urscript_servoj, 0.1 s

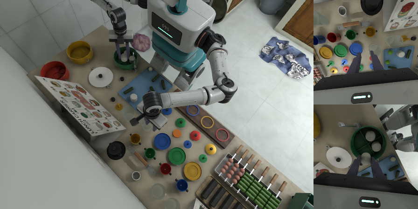R joints 100 55 -86 138 97 -86 39, 325 -155 108, 13 12 -98, -70 71 0, 38. L joints 109 41 -97 75 -78 100 34, 540 280 178, 0 1 -100, 0 -100 -1, 36. Torso joints 278. Base. Camera 750 466 1045, -32 -26 -91, -69 73 4
servoj([1.7475, 0.9545, -1.5006, 2.4100, 1.6867, -1.5002, 0.6861]) # right
rq_move(178) # right
servoj([1.9080, 0.7100, -1.6881, 1.3025, -1.3562, 1.7404, 0.5952]) # left
rq_move(182) # left
set_torso([0.278])
set_base([0.000, 0.000, 0.0000])

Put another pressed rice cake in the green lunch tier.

servoj([1.7361, 0.9557, -1.5082, 2.4137, 1.6693, -1.4936, 0.6875]) # right
rq_move(180) # right
set_base([0.000, 0.000, -0.0002])
